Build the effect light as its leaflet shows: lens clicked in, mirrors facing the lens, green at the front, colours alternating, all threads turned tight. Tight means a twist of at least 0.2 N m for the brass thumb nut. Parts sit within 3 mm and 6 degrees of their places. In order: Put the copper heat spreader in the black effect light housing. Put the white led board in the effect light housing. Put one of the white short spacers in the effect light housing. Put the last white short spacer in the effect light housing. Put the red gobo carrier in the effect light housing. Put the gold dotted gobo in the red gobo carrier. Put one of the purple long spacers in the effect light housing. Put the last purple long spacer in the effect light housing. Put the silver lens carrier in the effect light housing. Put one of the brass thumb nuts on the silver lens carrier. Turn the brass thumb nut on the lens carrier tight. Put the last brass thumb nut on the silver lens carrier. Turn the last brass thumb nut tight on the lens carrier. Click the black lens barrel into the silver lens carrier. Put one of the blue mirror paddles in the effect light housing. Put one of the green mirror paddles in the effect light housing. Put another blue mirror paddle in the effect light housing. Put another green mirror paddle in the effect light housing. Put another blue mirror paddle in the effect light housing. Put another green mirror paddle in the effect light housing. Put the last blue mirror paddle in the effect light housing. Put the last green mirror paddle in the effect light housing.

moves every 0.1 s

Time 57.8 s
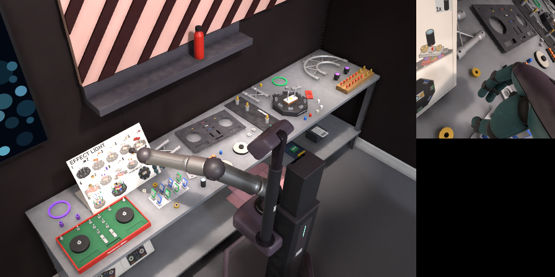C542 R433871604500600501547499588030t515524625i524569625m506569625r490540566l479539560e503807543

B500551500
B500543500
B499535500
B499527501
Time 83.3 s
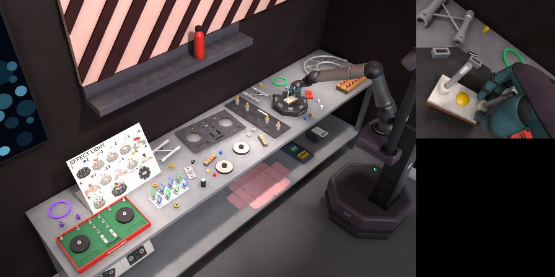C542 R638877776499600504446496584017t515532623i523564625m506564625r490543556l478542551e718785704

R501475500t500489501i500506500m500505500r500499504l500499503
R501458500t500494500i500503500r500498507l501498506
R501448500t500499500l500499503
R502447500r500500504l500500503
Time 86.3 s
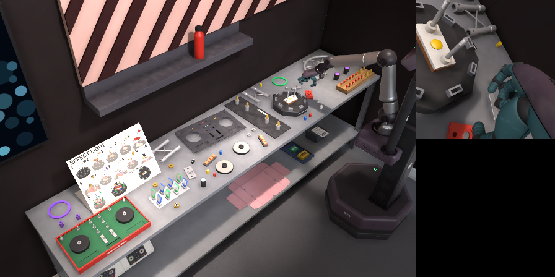C542 R660870792504599514405500531031t515515611i515579612m506544574r490540566l479539560e740778722

R537549526507468498500t500500498i500501500
R528547519505476499500t500504501i501494497m500500498r500501498l500501499
R518541512503485500500t501502496i501498495m500500501r500501500l500501500
R509527506t500503499i500497499m501500500r500500499l500500499
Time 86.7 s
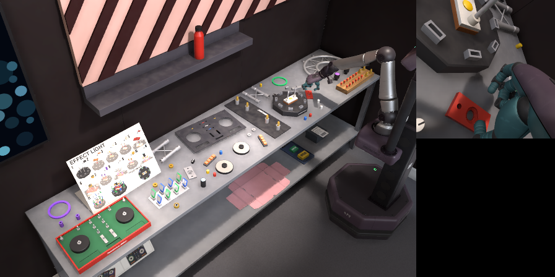C542 R668884799501598520400500507028t516517609i516577609m506543574r490541565l478540559e744782736

R504515502t500498498i500503498m500500501r500500501l500500501
Rt500498499
Rt500499498
hold
Rt500500499
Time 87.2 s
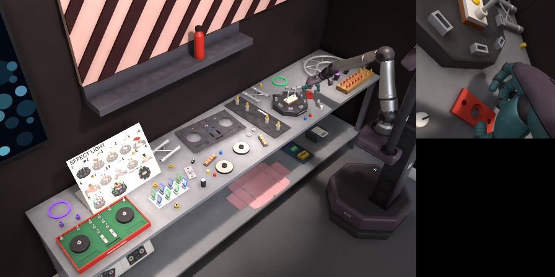C542 R668887799501598520400500505030t516516607i516579608m506544574r490540566l478539560e745783739

R501500500
R502509500
R502519499
R501528499
R501530499
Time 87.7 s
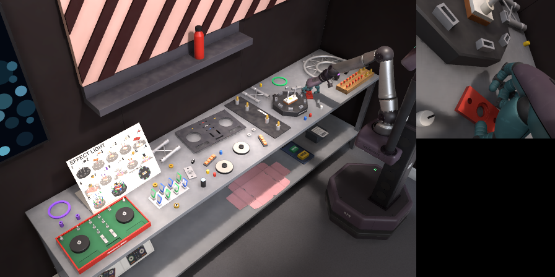C542 R669891799501598520400500505031t516516607i516579608m506544574r490540566l478539560e744784742

R501524499
hold
hold
hold
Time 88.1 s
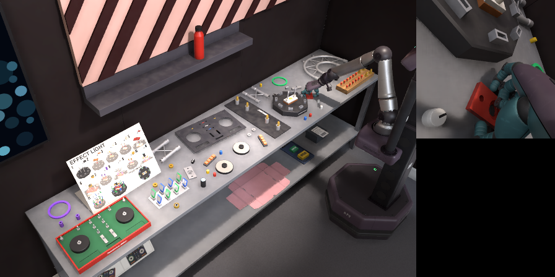C542 R669897799501598520400500505031t516516607i516579607m506544574r490540566l478539560e744786746

hold
R501501500500501500500t501505499i501495500
hold
hold
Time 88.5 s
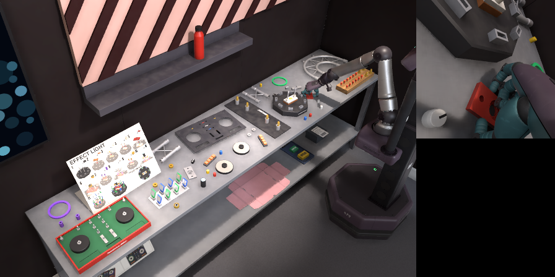C542 R669897799501598520400499506025t516519606i517576607m506544574r490540566l478539560e744787746

R501501499t500501500i500500501
Rt500502500i500497500m500500499r500500499l501500499
Rt500506499i500493499m500500497r500500497l501500497
Rt500509498i501491498
R501499500m500500497r500500497l501500497
R501489500t501509498i501491498m500500497r500500497l501500498e496495489
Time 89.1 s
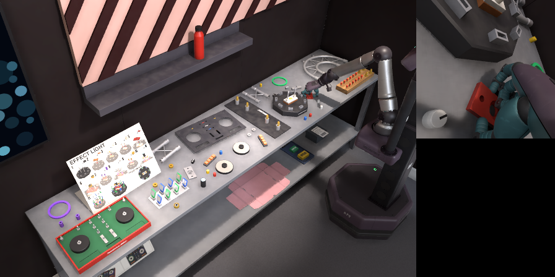C542 R669897799501598520400499506024t516520606i516574607m506544571r490540563l479539557e744787746

R500475499m501500497l500500498
R497454497500502500500m501500497r500500497l500500498
R492438494500505500500m500500497l500500498
R482430486500511500500m500500497r500501497l500501498
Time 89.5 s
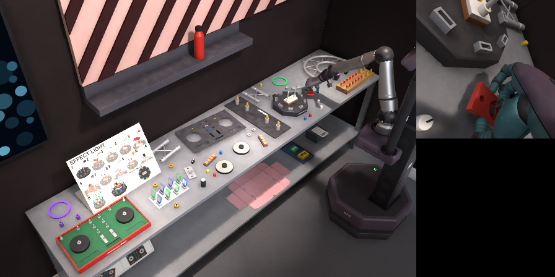C542 R668886798501598520400500508024t517520607i516574607m507544567r490540560l479540554e743783737

R471428478500518500500
R461435471500524500500m500500497r500501498l500501498
R455443468500528500500
R450454464500531500500m500501498r500501498
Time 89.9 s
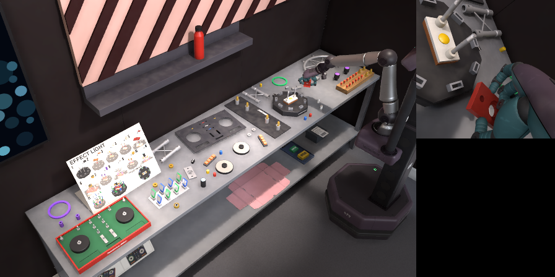C542 R657866791506598519404501529024t517520607i516574607m506544563r490541557l478541552e740778721

R446462461500534500500
R442471458501536501500r499501499l500501499
R439481457502538501500
R443493459502536501500
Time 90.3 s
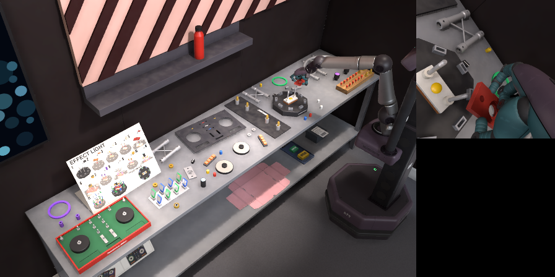C542 R640857778513598515421501562024t517520607i516574607m507545563r490542556l478542551e729780709

R456507468502527501500
R473515479501518501500
R488513490
hold
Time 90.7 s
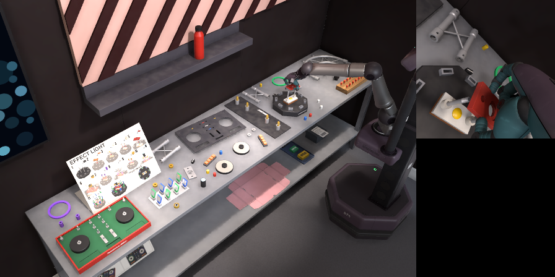C542 R629859770516598512439500579024t517520607i516574607m507545563r490542556l478542551e716786703

hold
hold
hold
R501500500
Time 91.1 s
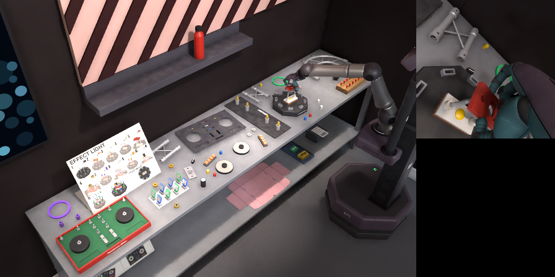C542 R629860770516598512440500580024t517520607i516574607m507545563r490542556l478542551e716787703

hold
R501500500
R501500500
hold
